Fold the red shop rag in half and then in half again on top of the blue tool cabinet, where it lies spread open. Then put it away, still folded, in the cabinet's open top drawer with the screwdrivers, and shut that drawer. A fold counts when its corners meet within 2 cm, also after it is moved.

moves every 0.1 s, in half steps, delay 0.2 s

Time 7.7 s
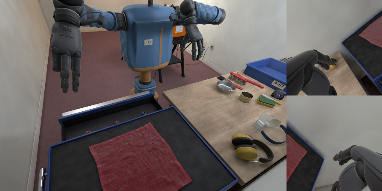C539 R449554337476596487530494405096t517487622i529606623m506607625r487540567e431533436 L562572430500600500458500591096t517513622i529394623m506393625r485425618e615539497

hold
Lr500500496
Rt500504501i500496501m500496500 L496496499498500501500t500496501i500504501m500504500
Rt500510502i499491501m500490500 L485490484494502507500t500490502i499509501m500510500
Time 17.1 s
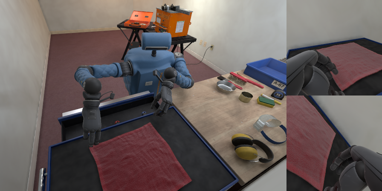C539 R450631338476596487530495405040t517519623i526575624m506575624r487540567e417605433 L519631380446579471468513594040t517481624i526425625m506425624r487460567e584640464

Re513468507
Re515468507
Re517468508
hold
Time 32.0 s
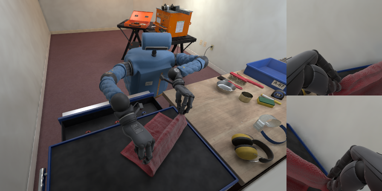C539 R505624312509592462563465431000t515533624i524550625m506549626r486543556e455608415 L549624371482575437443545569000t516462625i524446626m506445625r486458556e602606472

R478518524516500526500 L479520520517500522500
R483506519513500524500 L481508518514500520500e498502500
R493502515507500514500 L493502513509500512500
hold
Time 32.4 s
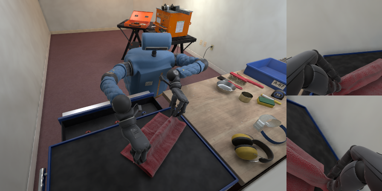C539 R499631316490596473568487428000t515533624i524550625m506549625r486543556e459607415 L543631375468578447437524574000t516462625i524446626m506446625r486458556e602608471

Rt504525491
hold
hold
hold
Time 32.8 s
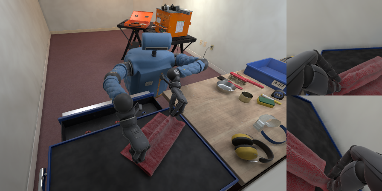C539 R498632317487596475568491427000t515533624i524550625m506549625r486543556e460607415 L542631376465579449436519574000t516462625i524446626m506446625r486458556e602607471

R500498508
R500498510
R500496508500500500500
R501496506 L499496504
hold
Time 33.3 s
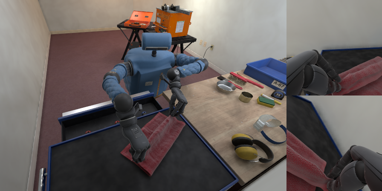C539 R498632317487596475568491427000t515533624i524550625m506549625r486543556e459606415 L542631376465579449436519574000t516462625i524446626m506446625r486458556e602607471

hold
hold
R493504515 L491504514
R482512525 L482512527
R475520529 L477522530
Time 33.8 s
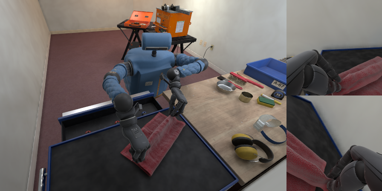C539 R498632318487596475568491427000t515533624i524550625m506549625r486543556e457606415 L542631376465579449436519574000t516462625i524446626m506446625r486458556e602607471

R479524528 L480528526
R489530520e473506502 L488530518
R495530511 L495530511
R498526508 L499528506
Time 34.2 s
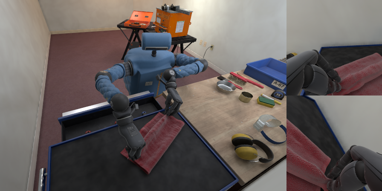C539 R493638323487596475568491427000t515533624i524550625m506549625r486543556e444607417 L537637382465579449436520574000t516462625i524446626m506446625r486458556e602610470

R499526506 L499526504
R499514504 L499512504
Le500500500
hold
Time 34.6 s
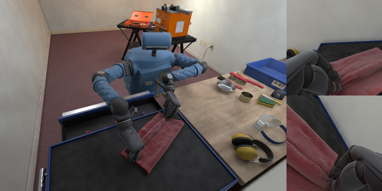C539 R493644323487596475568490427000t515532624i524549625m506549625r486543556e442609417 L536643382465579449436520574000t516462625i524446626m506446625r486458556e602612470

hold
L501498502
hold
hold
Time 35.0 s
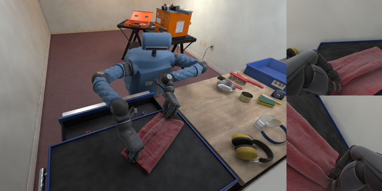C539 R492644323487596475568491427000t515532624i524549625m506549625r486543556e442609417 L536643382465579449436520574000t516462625i524446626m506446625r486458556e602612470

hold
L501496502
L501494502
Rt504524492m500489494 Lt503475490
R499500504t503516495i500498499m500498497r500499502 L501498504t502485494i499507497m500503497r500501502
R497500505t502499499i501513502m500514500r500499505 L499500506t501505498i501489501m500490499r500502506
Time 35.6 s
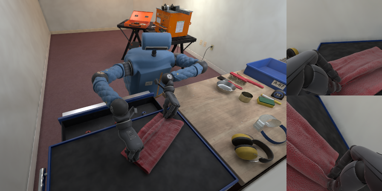C539 R493644323487596475568491427000t515532624i524549625m506549625r486543556e442609417 L536643382465579449436519574000t516462625i524446626m506446625r486458556e602612470

R494500507t502487499i502524500m500522500r500500507 L497500505t501518499i502481499m500483499r500501507
R494500507t502484499i502524500m500518499r500500507 L496500507t501521499i502481499m500481500r500500507
R494498507t501483499i502522497m500515499r500499505 L496498507t500517500i501486498r500500505
R494496507t500493500i502516496m500508500r500498504 L497496505t500507500i501494499m500494500r500501503
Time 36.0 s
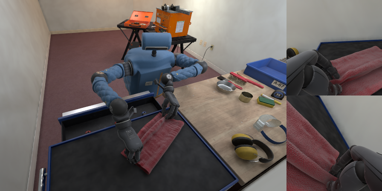C539 R492644324487596475568491427027t517524623i525566626m506568625r487542563e440609418 L535644383465579449436519574028t517475624i526430625m506430624r487459564e602612470

R496496509t499498501i501511497r500499502 L495496505t500501500i500498500m500499500
R496496509t499501500 L496496507
R496496507t500502500i500498502 L496496507
R496498507t500503500i500499503m500499500 L497496505
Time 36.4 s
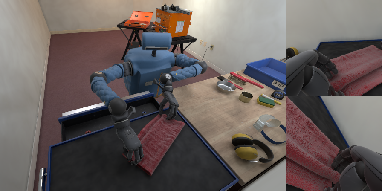C539 R490645325487596475568491427045t517517624i527582622m506575625r487540567e439609418 L534644384465579449436519574040t517482623i526424625m506425624r487460567e601612470

R494498507t500507499i500497502m500497499r500500499 L497496505
R494498507t501512499i500495501m500495499r500500497 L497496505500500502500
R496498507t501514498i499493500m500494499 L496496507
R496498507t501509498r500500497 L496496507
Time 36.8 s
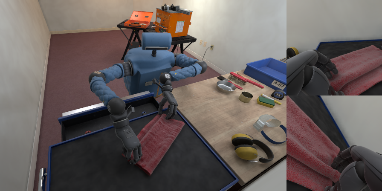C539 R489645326487596475568491427038t517522623i527580624m506574624r487540566e437610419 L533644384465579449436519574040t517481623i526424625m506425624r487460567e601612469

R494498507t500503500i500496500m500497500r500500497 L497496505
R494498507t500499501m500498500r500500497 L497496505
Rt499497501r500500497
Rr500501498
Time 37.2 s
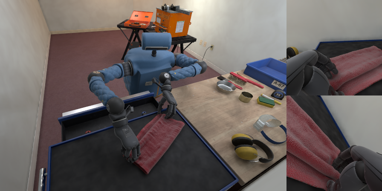C539 R488645326487596475568491427023t518532622i526575625m506568624r487540562e435610419 L532643385464578449436519574040t517481623i526424625m506425624r487460567e600612469

Rt500498501r500501500
Rt500498501m500500501
Rt500498501m500501501r500500502 L501496504500498500500t500503500i500498500m500497500
R501490502500496500500t500495501i500501500m500504501r500499503 L501492504501488502500t500508500i501493500m500492500
R504480499500492500500t500488500i501505500m500510500r500499504 L503486503503480505500m500493500
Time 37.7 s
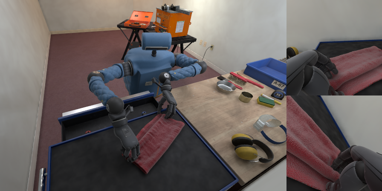C539 R488645326487596475568491427026t517529623i526574625m506568624r487541561e435610420 L532643385465578449435519574041t517482623i526424625m506424624r487460567e600611469

R508476494497494497500t500484500i501508500m500513500r500499505 L505484497500484502500
R514478491494496492500t500487500m500511500 L509486490497492495500
R521488488494496492500r500500502 L514492485496496493500
R526494484495498495500 L516496483495498495500
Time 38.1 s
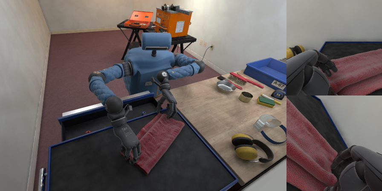C539 R489641324491596473571487431050t517514624i527581625m506580625r487540566e437610419 L533641384470578446428519566055t517489623i527418625m506418624r487460567e596610469

R526498484 L520500484
R524500487500500502500 L520502486501500502500
R519504488503500507500 L519504490504498507500
R518506492506500510500 L516506491506500510500
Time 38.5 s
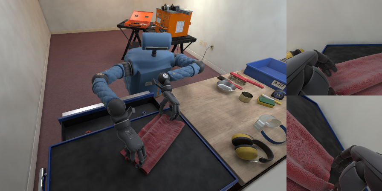C539 R495641320492595471571485432055t517511624i527582625m506583625r487540567e444611416 L537641380472578444427521566055t517489623i527418625m506418624r487460567e597611468

R515510495508500510500 L514510493507500512500e508508500
R511510498508500510500 L509510496506500512500e506508499
R506504501 L504504501503500507500e501510496
hold
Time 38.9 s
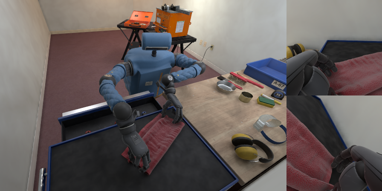C539 R498644318485596477572494431055t517511624i527582625m506583625r487540567e456611414 L540644378466578448426511566055t517489623i527418625m506418624r487460567e599613468

L501498502
hold
R501500504
Lt499499500
R498494508i500501500 L499494506
R493484511499498498500 L494484509499500498500
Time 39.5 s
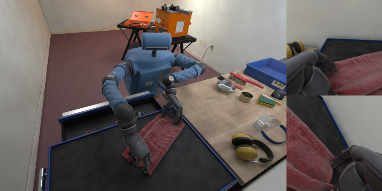C539 R498644318485596477572495431055t517511624i527582625m506583625r487540567e457612414 L540644377465578448426510566055t517489623i527418625m506417624r487460567e599613468

R491478514497496497500t500506500i500495500m500495500 L491476510497502495500t500494500i500505500m500505500
R493474513495494495500 L492474508497502493500
R500478510497494495500m500495500 L499480504497502495500i500505500m500505500
R507488506499494498500t500500499i500499500m500499500 L506490499497504497500t500499500i500501500m500500501
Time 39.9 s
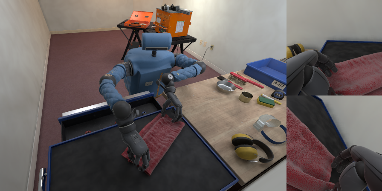C539 R497641319487596475574493433050t517514624i527580625m506580625r487540567e453611414 L538641378467579448426513567049t517486623i527420625m506420624r487460567e598612469

R510498500500494500500t500507499i500496500m500496499r500500499 L511500496t500493499i500504499m500503499r500500499
R512506501501496502500t500501500i500498500m500498500r500501500 L513506495500502500500t500499500i500502500m500502500r500500501
R510510500501498502500t500504500i500497500m500497500 L512510494501502502500t500496500i500503500m500503500r500499500
R506512501501500504500t501510499i500494499m500494499r500500498 L509512496501500504500t501491499i500506500m500506499r500500498
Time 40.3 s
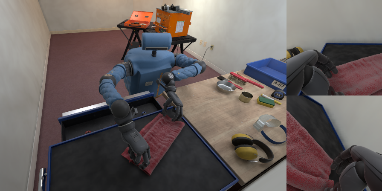C539 R498640319489596475577492436040t517519623i526575625m506575624r487540566e455611414 L540640377467579448428515568039t517480623i526425624m506424624r487460566e599612469

R506512501t500499500i500499500m500500501r500499500 L506512499501500502500t500501500i500500501m500501500r500500499
R503510503i500501500m500502500 L506512501i500498500m500499500r500500501
R503508505r500500501 L504508501t499506501
Ri500502500 Lt499504501r500500501
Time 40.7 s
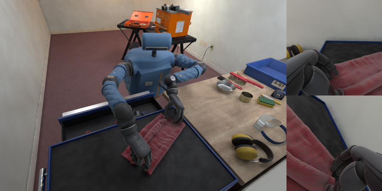C539 R499643318487596475577494436036t517521623i526573624m506574625r487540566e457612413 L541644376465579449428513568036t518479623i526426625m506426624r487460566e600614469

Rt500497501
Lt499504500
hold
Lt498504500
R499498506t501495500i500504500m500502500 Lt498506500i500498500m500497500
R496500507502498500500t501494500i500505500 L497500505501500502500
R494500509t501492500i501508500m500505500 L494500507t498509500i500496500m500494500
